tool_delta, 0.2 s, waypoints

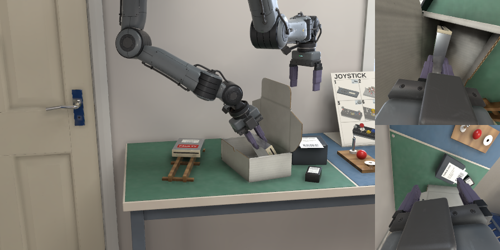R 413 326 1670, 0 100 0, 58 0 -81, 94. L 229 485 1513, 49 85 18, -81 52 -26, 25. Base. Camera 584, -1 27 96, 100 2 0

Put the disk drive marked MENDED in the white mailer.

R500500500 L500501506500500500476
